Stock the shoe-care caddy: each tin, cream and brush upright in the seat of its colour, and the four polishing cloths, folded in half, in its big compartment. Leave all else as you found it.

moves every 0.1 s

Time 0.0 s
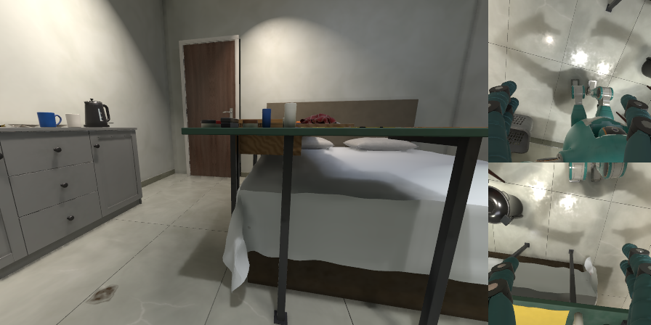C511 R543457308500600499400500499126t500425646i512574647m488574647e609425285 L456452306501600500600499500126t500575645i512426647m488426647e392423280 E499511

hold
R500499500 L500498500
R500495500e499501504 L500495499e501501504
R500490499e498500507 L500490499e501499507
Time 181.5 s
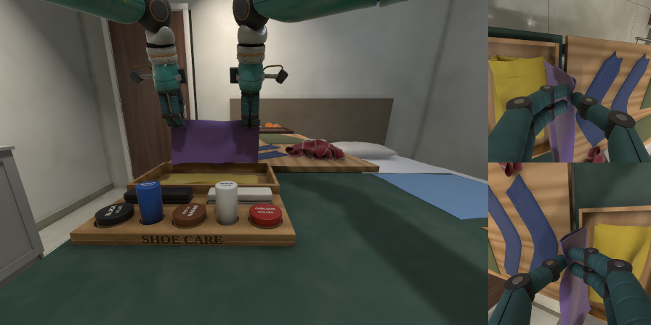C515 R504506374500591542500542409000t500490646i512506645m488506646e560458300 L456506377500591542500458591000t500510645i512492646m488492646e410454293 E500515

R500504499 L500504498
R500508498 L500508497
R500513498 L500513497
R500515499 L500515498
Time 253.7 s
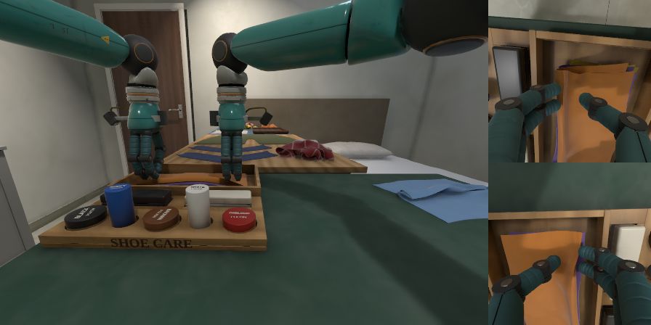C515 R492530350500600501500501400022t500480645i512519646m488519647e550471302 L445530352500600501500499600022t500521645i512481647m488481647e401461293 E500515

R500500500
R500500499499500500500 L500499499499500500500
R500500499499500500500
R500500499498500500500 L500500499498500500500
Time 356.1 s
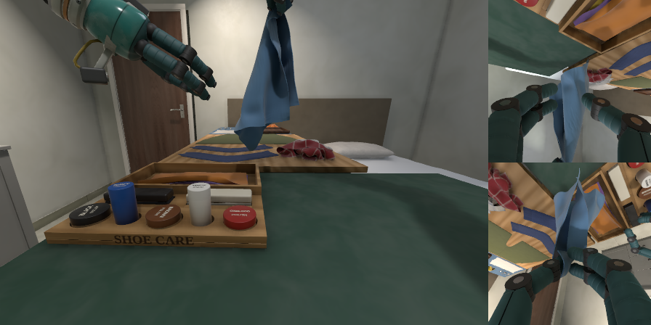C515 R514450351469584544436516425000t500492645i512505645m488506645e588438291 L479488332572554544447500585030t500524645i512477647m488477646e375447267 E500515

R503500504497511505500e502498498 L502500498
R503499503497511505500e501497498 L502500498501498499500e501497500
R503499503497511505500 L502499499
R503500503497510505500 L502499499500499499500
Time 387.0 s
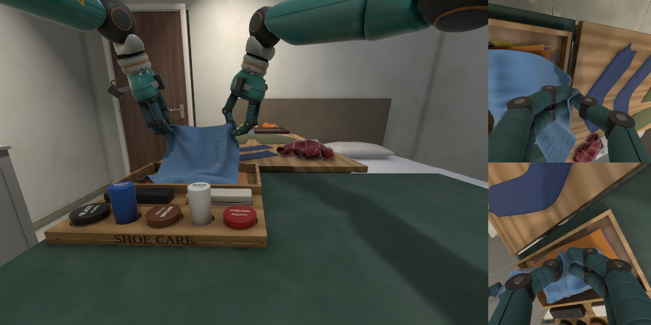C515 R493513374470593522580537453000t500492645i512505645m488506645e555468302 L447512375516590541494460591000t500509645i512495644m488494645e398453289 E500515

R500513488501497499500 L500513488e491501494
R500513487501497499500 L500513487
R500513487500497499500e514505499 L499514487
R500512487500497500500 L500513488
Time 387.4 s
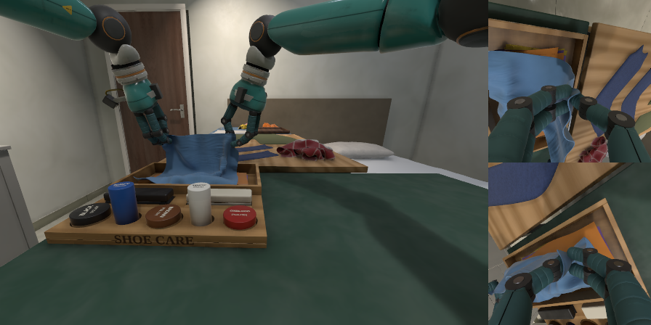C515 R492516369470593522583537458000t500492645i512505645m488506645e561469303 L445516371516590541493460591000t500509645i512495644m488494645e393451287 E500515

R500509489500497500500 L500511490
R501508492 L500508492
R500505496 L500505495
R500502498
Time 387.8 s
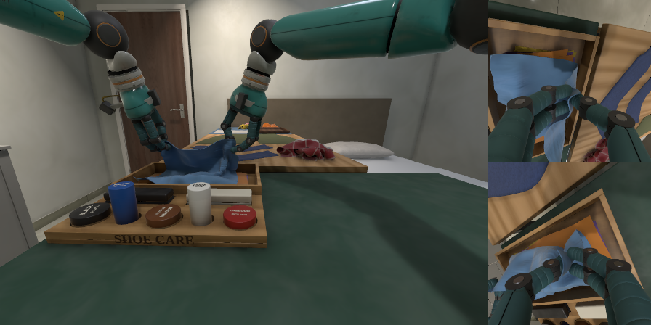C515 R493522366470593521584537459000t500492645i512505645m488506645e565473302 L447521367516590541494460591000t500509645i512495644m488494645e392455285 E500515

hold
R500500500
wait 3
R500502496500498500500 L499502496
R500505491500497500500 L499505492
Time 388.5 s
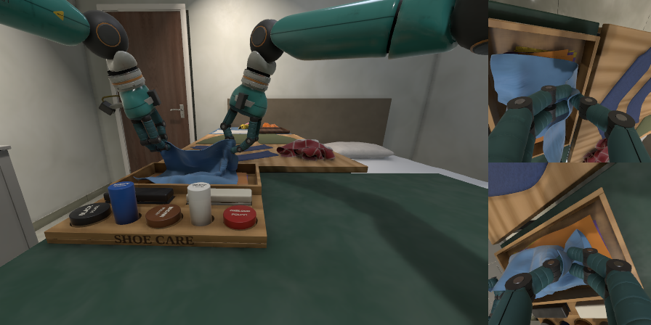C515 R492519366470593521584537460000t500492645i512505645m488506645e564471302 L445518368516590541494460591000t500509645i512495644m488494645e391452285 E500515

R500507489500496500500 L498507489
R500508488500496500500 L498508488
R500508488500496500500 L498508488
R500508488500496500500 L498508489
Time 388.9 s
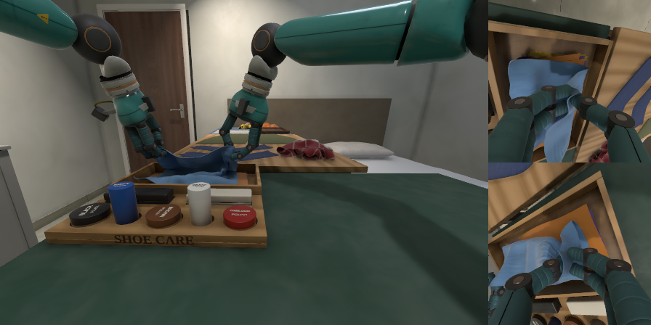C515 R493525360468593519586537465000t500492645i512505645m488506645e569476301 L446524362516590541494460591000t500509645i512495644m488494645e389455282 E500515

R501508488500496500500 L499508489501500500500
R501508487500496500500 L498508488
R500507487500496500500 L498508488
R500507488500496500500 L498508488
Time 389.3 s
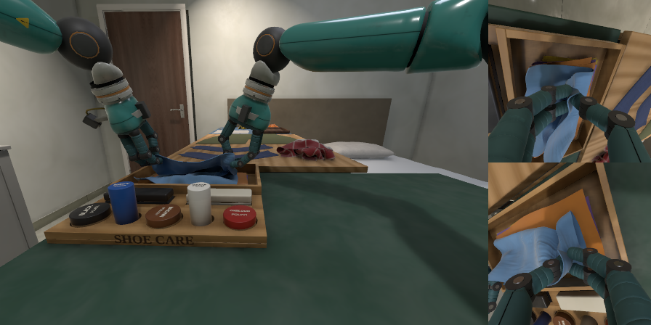C515 R492526355467593517588537470000t500492645i512505645m488506645e572476301 L444525357516589542493459591000t500509645i512495644m488494645e385453280 E500515

R500507490500497500500 L499507490
R500506491500497500500 L499505492
L500503495
R500501498
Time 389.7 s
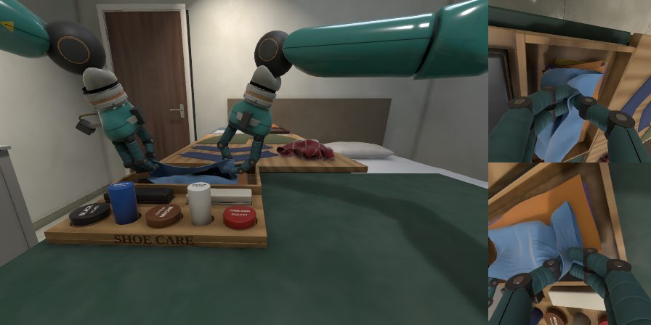C515 R493531351466593516589537474000t500492645i512505645m488506645e575480299 L445530353516589542494459591000t500509645i512495644m488494645e384457278 E500515

hold
hold
R499496504499502500500 L499496504500500501500
R498491508498503499500 L499491507
R498486511498504498500 L498486511500500501500e506492504
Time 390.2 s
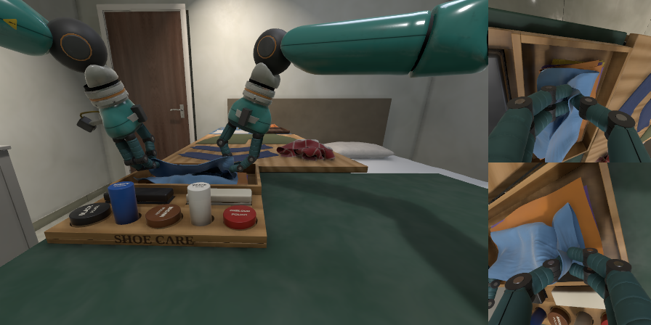C515 R493530352467593516589537472000t500492645i512505645m488506645e573479300 L444529354516590542494459591000t500509645i512495644m488494645e385456279 E500515

R498484514497505497500 L498484513500500502500
R497483515497505497500 L498483514500500502500
R497483515497505498500 L498483514
R497483515498506498500 L497483514499500501500
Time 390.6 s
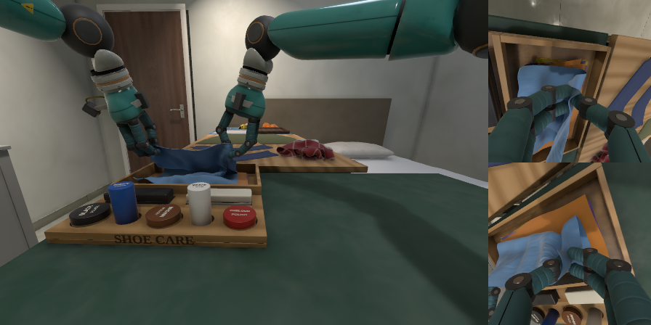C515 R492522358472595514588531463000t500492645i512505645m488506645e565474302 L443521360514590541495459591000t500509645i512495644m488494645e388453281 E500515

R497483515498506497500 L498483515499500502500
R497483515499505498500 L498483515
R497484515500505498500 L498484514500500501500
R498484515503506498500 L498484515
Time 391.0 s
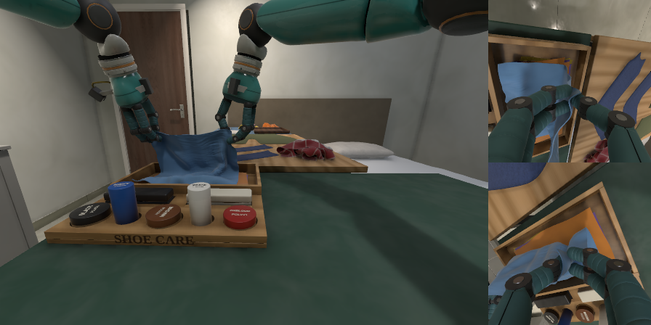C515 R491516364475596514586528457000t500492645i512505645m488506645e555468302 L442515366512591541496460591000t500509645i512495644m488494645e391452284 E500515

R497485516505506498500 L498484516
R497485516506506498500 L498485515501500500500
R497485515506506498500 L497485515
R498485514506505499500 L498484516501500500500
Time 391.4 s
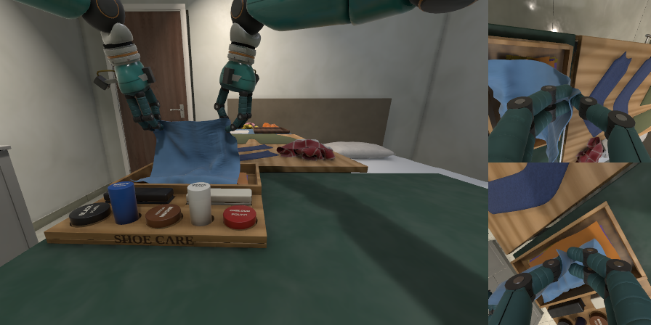C515 R490508372480595523582529450000t500492645i512505645m488506645e549463301 L441508373512590541496459591000t500509645i512495644m488494645e395451286 E500515

R498486514506505499500 L498485515
R498489512505504499500 L499488512501500500500
R498491509503503499500 L499492509
hold
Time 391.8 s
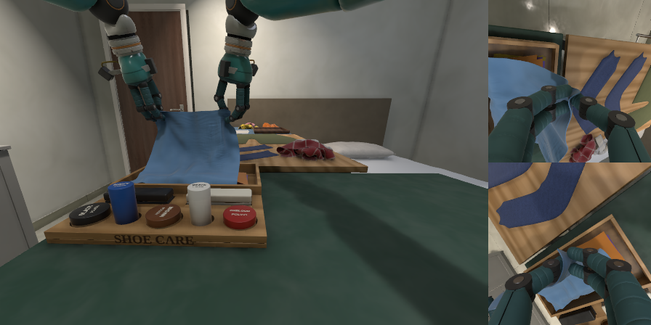C515 R489503377483594531579531448000t500492645i512505645m488506645e544460301 L441502379512590542496458591000t500509645i512495644m488494645e399450288 E500515

R499498501501501500500 L500499501
hold
R501500500
hold
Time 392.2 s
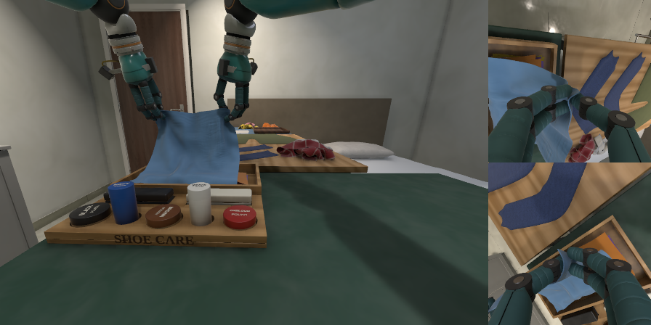C515 R489503377484593532579532447000t500492645i512505645m488506645e544460301 L441502379512590542496458591000t500509645i512495644m488494645e399450288 E500515

hold
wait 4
R500504503501500500500 L500504504
R500508507503500500500e499501501 L500508508501500500500
R500512509504500499500 L500512511
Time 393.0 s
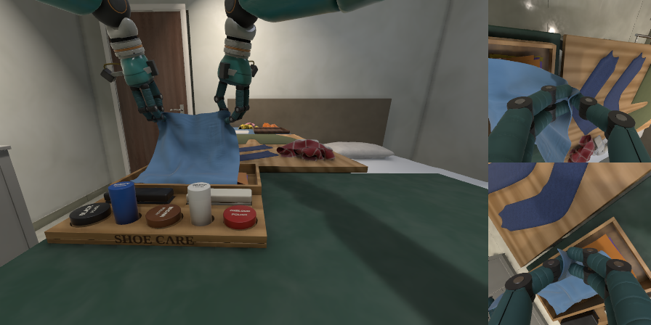C515 R488502379484593533579532448000t500492645i512505645m488506645e543458301 L439501381512590543495458590000t500509645i512495644m488494645e399448290 E500515

R500512510504500500500 L499512512501500500500
R500514510504500500500 L501513512501500500500
R500514510505501500500 L500513512502499500500
R499514510505501500500 L501514512
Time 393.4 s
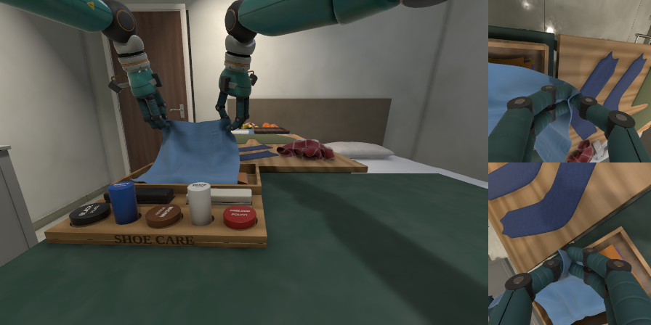C515 R489509382484591538579535450000t500492645i512505645m488506645e544464301 L440509385512589544496457590000t500509645i512495644m488494645e403455292 E500515

R499514510505500500500 L500513512502500500500
R500514509504500500500 L500514511
R500514507503501500500 L500514509
R500513506503501500500 L501513507501500500500
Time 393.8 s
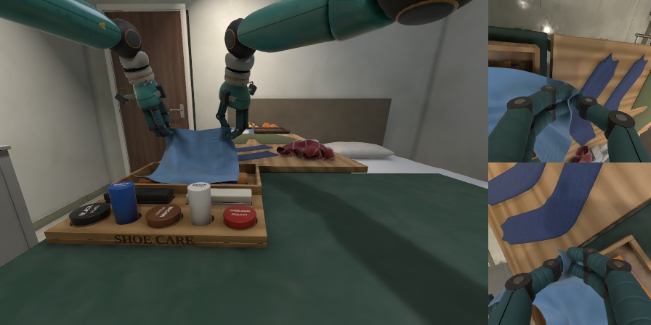C515 R489516387485588545579538451000t500492645i512505645m488506645e543467301 L441515390511588545496455589000t500509645i512495644m488494645e407459294 E500515

R500514504502501500500 L500513507
R500513503501501500500 L500512506501499500500
R500510503501501500500 L500510505
R500505502 L499506503501500500500
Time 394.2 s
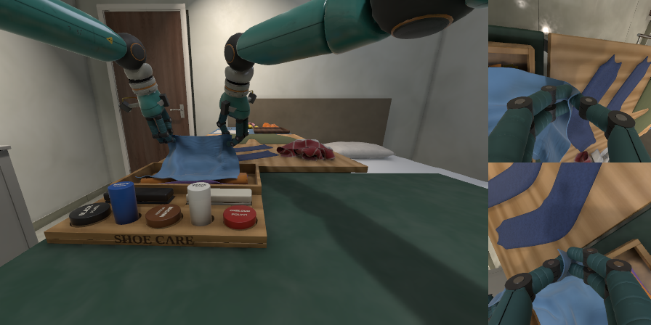C515 R489521388485587546578539451000t500492645i512505645m488506645e542470300 L441520393511588546495454589000t500509645i512495644m488494645e409462296 E500515

hold
hold
hold
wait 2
R500498497499499500500 L500498495499500500500
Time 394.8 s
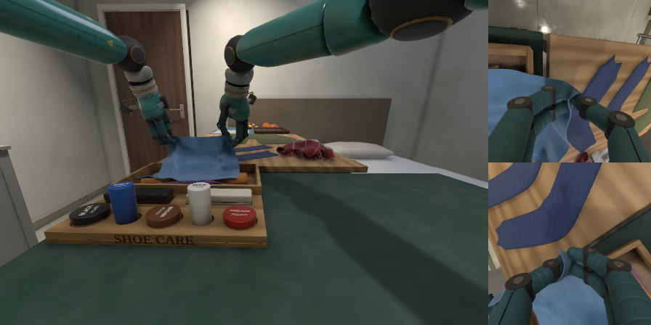C515 R489522389485587547578539451000t500492645i512505645m488506645e542471300 L440521393511588547495453588000t500509645i512495644m488494645e409462296 E500515

R500496493497499500500 L500496490
R500494490496498500500 L500494487499500500500
R499494488495497499500 L500494486498500500500
R500494488495497499500 L499494486498500500500e491489495
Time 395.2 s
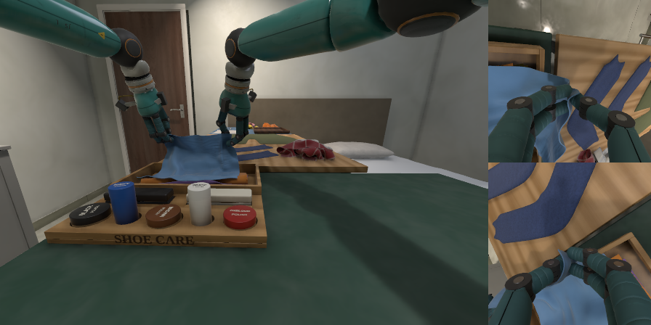C515 R488517385484590542580536452000t500492645i512505645m488506645e543467302 L439516389511588545495455589000t500509645i512495644m488494645e404457294 E500515

R500494488495498499500 L499495485498500500500
R501496488494498500500 L500496485
R500498488494498500500 L500499486499501500500
R500499489494498500500 L500499487499501500500
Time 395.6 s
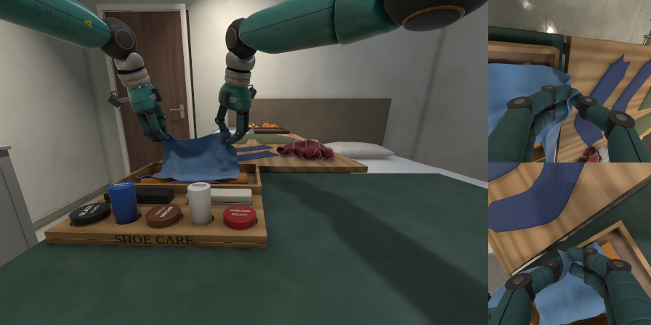C515 R489518379484593534581532451000t500492645i512505645m488506645e545468301 L441517382512589544496456590000t500509645i512495644m488494645e400456291 E500515

R500499489495498500500 L499499487499500500500
R500499489495499500500 L500499487499500500500
R500500489494499499500 L500500487
R500499491495498499500e498495499 L500500489499500500500
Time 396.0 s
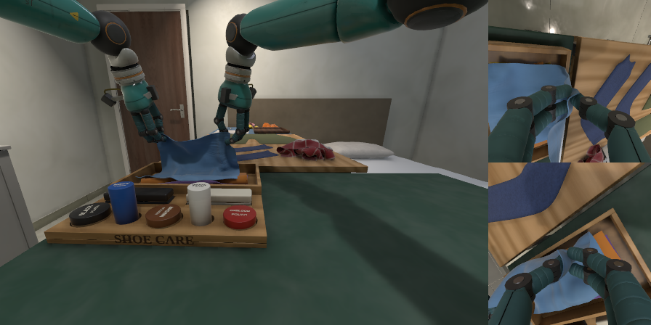C515 R489518375483595527582529450000t500492645i512505645m488506645e546468301 L440517377512590543496457590000t500509645i512495644m488494645e396455288 E500515

R500499493496499500500 L499499492
R500500496
hold
hold
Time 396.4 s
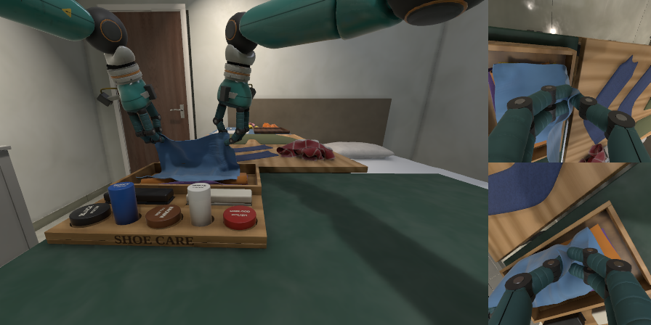C515 R488515373483596522583526450000t500492645i512505645m488506645e545464302 L439514375511590542495458591000t500509645i512495644m488494645e394451287 E500515

hold
hold
R500502497499499500500 L500503495
R500505493497499500500 L499505491
R499507490495499500500 L498507489
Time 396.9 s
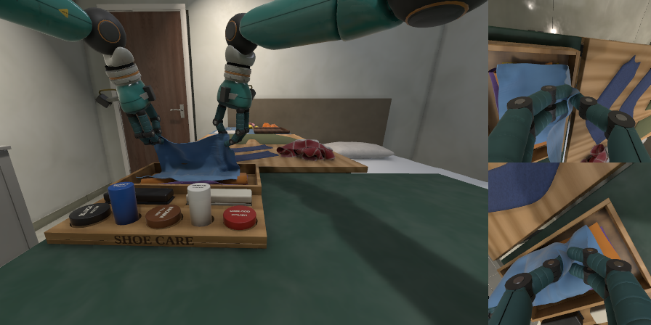C515 R488516371483596520583525451000t500492645i512505645m488506645e545465302 L439515373512590542495458591000t500509645i512495644m488494645e392451286 E500515

R498507489494499500500 L498507488
R499507489494499500500 L499509486
R499508489495499500500 L498509486
R499509490495499500500 L499509488
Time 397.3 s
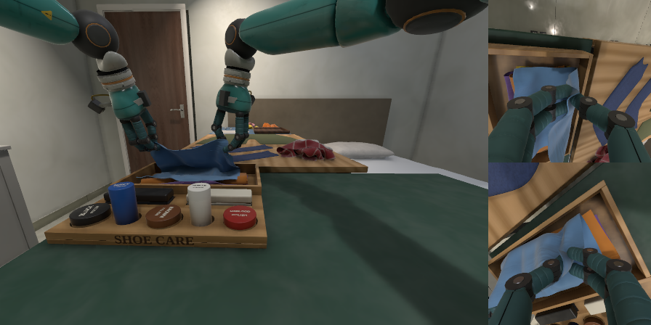C515 R487519367483598513584521450000t500492645i512505645m488506645e545466302 L439518368512590542496458591000t500509645i512495644m488494645e389452283 E500515

R500509491496499500500 L499508490
R500509492497499500500 L499509492
R500509492497499500500 L499509492
R500509493496499500500 L499509491
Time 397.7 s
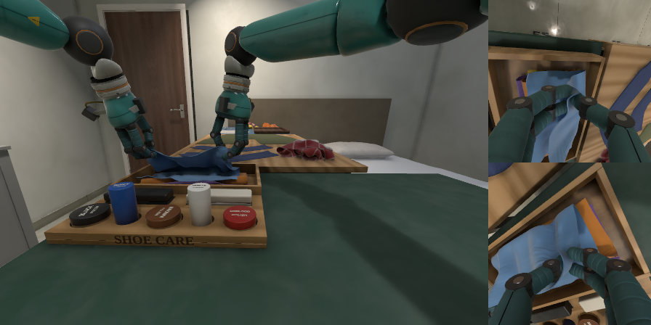C515 R487523363483598507585518450000t500492645i512505645m488506645e546469302 L438523363512590542496458591000t500509645i512495644m488495645e386452282 E500515

R500509493497499500500 L499509492
R500508493497499500500 L500509493
R500507494498499500500 L500507494
R500504497499499500500 L500504496
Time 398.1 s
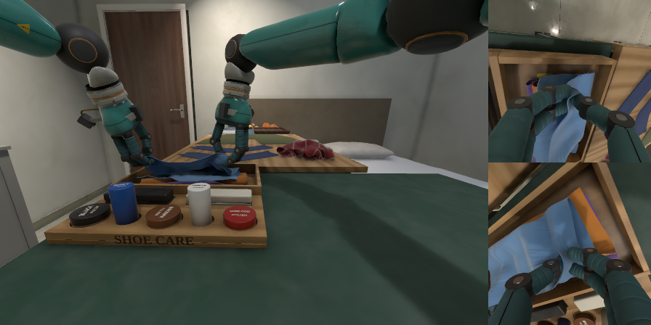C515 R487527360483598502585516451000t500492645i512505645m488506645e546471302 L438526360512590542496458591000t500509645i512495644m488495645e385453280 E500515

hold
hold
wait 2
Rt500495500i500507502m500507502 Lt500505501i500492503m500493502
Rt500485500i500518502m500517502 Lt500514500i500482503m500483502
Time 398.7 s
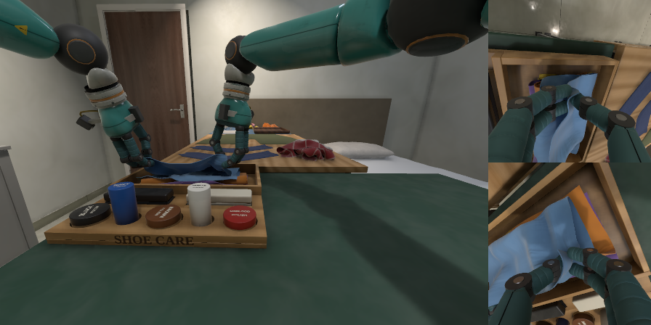C515 R487527360483598502586516451000t500491645i512506645m488506645e546471302 L438526360512590542495458591000t500509645i512494645m488494645e385454280 E500515

Rt500485500i500518502 Lt500514500i500484502m500483502
Rt500491500i500510501m500510501 Lt500508499i500491500m500490500
Rt500498500m500503500 Lt500502500m500497500
Ri500499500 Lm500501500
Rm500499500 Lm500501500
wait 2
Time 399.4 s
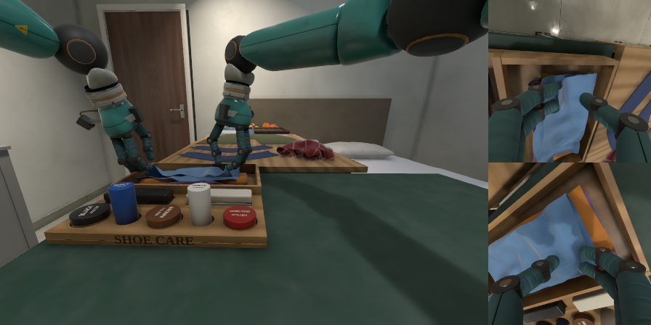C515 R487527360483598502586516451025t500478645i512520647m488520647e546471302 L438526360512590542495458591024t500521645i512480646m488480647e385454280 E500515

R503500497500499500500 L499500497
R506500494500498500500 L499500494499500501500
R509500493501497500500 L498499492
R509500492501496500500 L499499491498500500500
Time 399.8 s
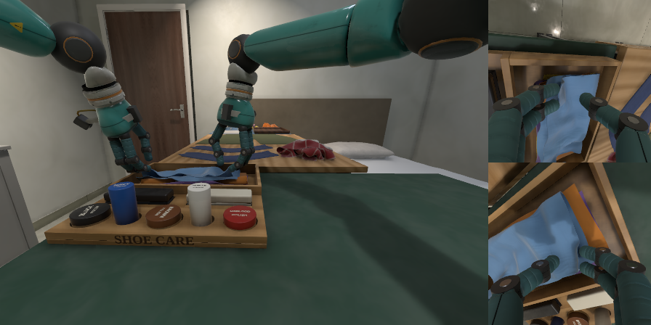C515 R489527358483598502587516453024t500479645i512520647m488520647e551472302 L438526358511590541496459591024t500521645i512480646m488480647e384453279 E500515

R509500492500496500500 L498500491
R509500492500496500500e516498501 L499500491498500500500
R509500492501496500500 L498500491498500500500
R509499492501496500500 L499499492498501500500
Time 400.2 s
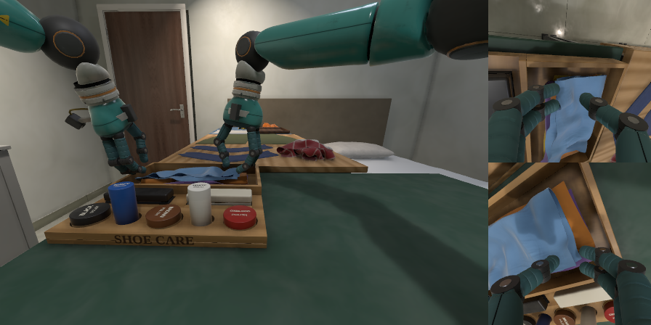C515 R493527354483598502590517459024t500479645i512520647m488520647e559472303 L437526354511591539496461592024t500521645i512480646m488480647e382452277 E500515

R508497492501497500500 L499496492498501500500
R507493493501497500500 L499492493e498492496
R507487493502497500500 L499486493498500500500
R507482493503496500500 L499482493497500500500
